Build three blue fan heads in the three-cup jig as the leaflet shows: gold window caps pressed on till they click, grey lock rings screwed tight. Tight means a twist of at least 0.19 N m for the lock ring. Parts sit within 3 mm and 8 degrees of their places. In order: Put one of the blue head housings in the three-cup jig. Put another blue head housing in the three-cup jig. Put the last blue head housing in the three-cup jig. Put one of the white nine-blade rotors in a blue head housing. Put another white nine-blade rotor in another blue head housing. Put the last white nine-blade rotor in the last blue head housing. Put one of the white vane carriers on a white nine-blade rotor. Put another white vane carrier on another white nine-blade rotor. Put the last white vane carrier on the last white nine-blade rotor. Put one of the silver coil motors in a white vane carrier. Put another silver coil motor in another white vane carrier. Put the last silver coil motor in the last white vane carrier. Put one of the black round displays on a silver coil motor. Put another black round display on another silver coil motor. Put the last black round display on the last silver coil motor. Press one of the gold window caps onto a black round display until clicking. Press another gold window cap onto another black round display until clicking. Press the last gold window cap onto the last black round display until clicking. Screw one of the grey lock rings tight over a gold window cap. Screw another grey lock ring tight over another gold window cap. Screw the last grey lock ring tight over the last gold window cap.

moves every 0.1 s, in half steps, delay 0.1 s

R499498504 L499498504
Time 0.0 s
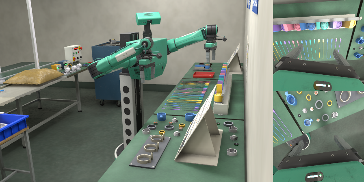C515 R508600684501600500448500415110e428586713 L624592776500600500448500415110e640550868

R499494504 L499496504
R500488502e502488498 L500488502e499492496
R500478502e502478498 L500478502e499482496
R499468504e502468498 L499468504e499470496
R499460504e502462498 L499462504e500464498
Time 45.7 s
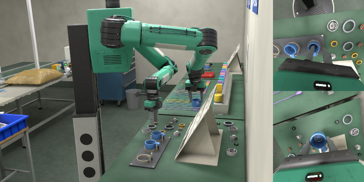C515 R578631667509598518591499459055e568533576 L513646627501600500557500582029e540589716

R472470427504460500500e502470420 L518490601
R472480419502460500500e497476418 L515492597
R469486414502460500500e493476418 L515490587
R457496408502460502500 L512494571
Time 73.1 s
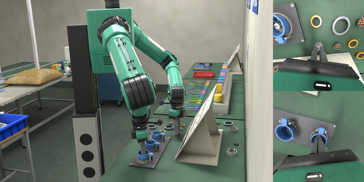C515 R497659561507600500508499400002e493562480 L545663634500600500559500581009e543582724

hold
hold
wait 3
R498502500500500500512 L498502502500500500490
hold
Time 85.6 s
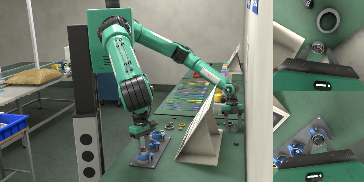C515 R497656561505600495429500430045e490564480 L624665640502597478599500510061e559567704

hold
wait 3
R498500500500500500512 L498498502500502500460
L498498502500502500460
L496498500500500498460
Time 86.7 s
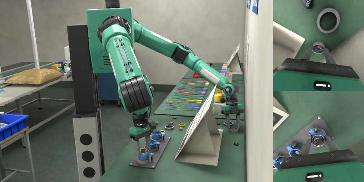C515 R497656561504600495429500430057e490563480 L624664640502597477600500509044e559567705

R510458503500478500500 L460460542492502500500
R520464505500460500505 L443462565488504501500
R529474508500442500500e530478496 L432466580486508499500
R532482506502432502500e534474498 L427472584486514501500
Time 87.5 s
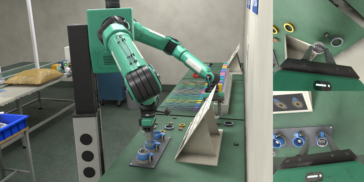C515 R507646563504600499486500401062e497555478 L601652664500594465600499497044e547558746

R534490504500428502500e538482508 L403476523504538500500
R532492504500432502500e540482508 L406478511504540500500e487476527
R530492504500438502500 L408482501504540500500
R524494503498450502500 L413484487504540500500
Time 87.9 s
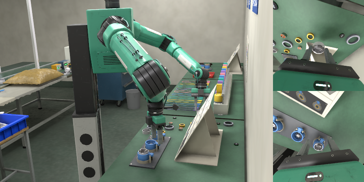C515 R514644564502600501536500407062e504551479 L582647669491594467595499470044e541554757

R516496501498464502500 L414488469504540500500
R508498502498478500500 L419494454504540498500
R504498500 L427498442504540498500
R500498500500498500500 L428502436504540498500
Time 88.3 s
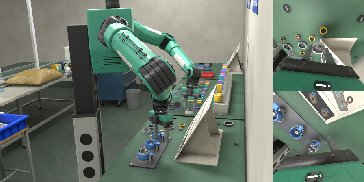C515 R518643564500600500561500421062e509550481 L565645663483595474583499444044e542553756

L432502432504540498500
L432504432502538498500
L434504432502538498500e538516426
L432504430502540496500
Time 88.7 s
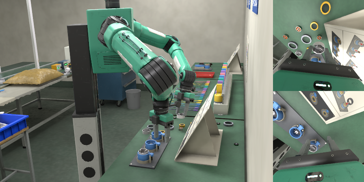C515 R518643564500600500562500421062e509550481 L551646649478596482564500423044e549557744

L434504430502540496500
L434506430502538498500
L434508430500538498500
L436510433500538496500
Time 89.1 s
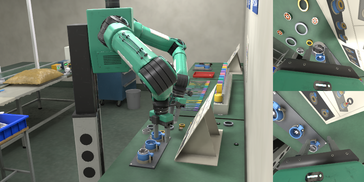C515 R518643564500600500562500421062e509549481 L537647634476597490540500408044e556561726

L443512439500534496500
L453512450500528496500
L466512466500520498500
L479508479500512500500
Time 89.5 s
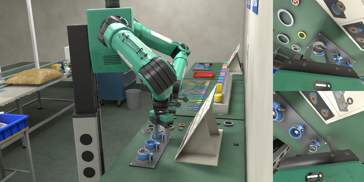C515 R518643564500600500562500421062e509549481 L525650620477597497514500401044e559566706

L490502493
hold
hold
hold
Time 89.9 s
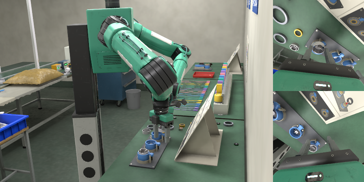C515 R518643564500600500562500421062e509549481 L523651618477597498511500401044e559567704

hold
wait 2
L484500499
L470500498500502498500
L466500496
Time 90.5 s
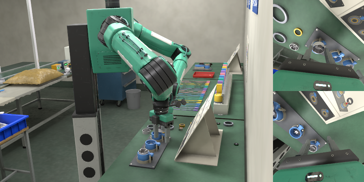C515 R518643564500600500562500421062e509549481 L522651618477597498511500401044e559567704

L470500498
L480504499
L486506501
L492512502
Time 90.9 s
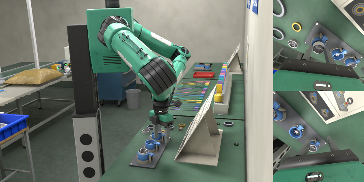C515 R518643564500600500562500421062e509549481 L517652617478597498510500400044e558569701

L496518502
L498520502
L500516502
L498508502
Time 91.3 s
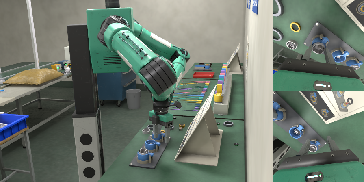C515 R518643564500600500562500421062e509549481 L516656617477597498510500400044e557572701

hold
hold
L498504500498500500500
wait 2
L498502502498500500512
hold
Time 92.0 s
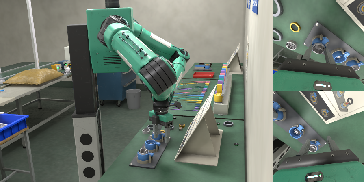C515 R518643564500600500562500421062e509549481 L516656617477597498510500400044e557572701

hold
hold
L498490502
L498474502
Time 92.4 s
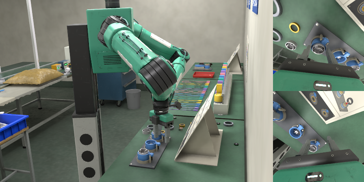C515 R518643564500600500562500421062e509549481 L516656617477597498510500400056e557572701

R497498512 L503462510500496498500
R492500531 L509458524500490496500
R485502559 L518468543502482494483
R479504585e561560559 L526486565502472494500
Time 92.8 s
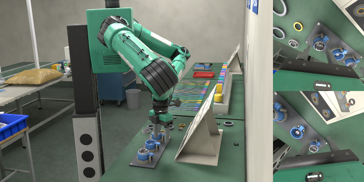C515 R518643566500600500562500421062e511551482 L517650619479598497513500401056e558568704

R476504603e572572578 L532504578502466492500
R474504610e569578590 L535514584504464492500
R474504610e560578599 L533518582504464492500
R474504610500502500500e550576605 L533520582504464492500
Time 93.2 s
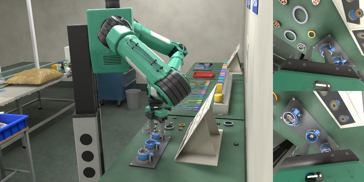C515 R514644586500600500562500421062e524566498 L524649634485599494535500406039e556566721

R474506610e542570612 L533522582506464492500
R474508610e534566614 L533522582506464492500
R476510609e526560615 L533522582506466492500
R476512605e516554611 L535522582508466492500
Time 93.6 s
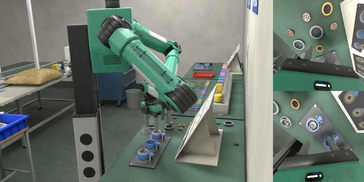C515 R509646609500600500561500421062e533581521 L531654651492600494558500419039e548564739

R477516597e508546604 L532520578508466492500
R483522587e501536590 L528518571506468494500
R486528581e496532580 L521514557506476496500
R490534577e492528575 L516510539506482498500
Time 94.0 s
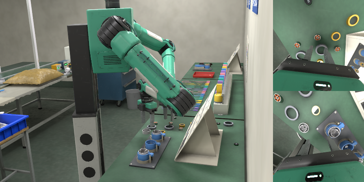C515 R504650630500600499561499421062e535591543 L538658668498600498576500435039e541562752

R492534565e491522563 L509506522504490498500
R495526546502498498500
R495516526 L498500500
R497506510 L498498498500500500500
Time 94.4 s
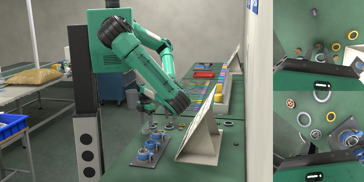C515 R503657643500600499561499421062e533596557 L540660674500600500581500442039e538561755

L498498498
hold
hold
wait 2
R500498494 L498498496
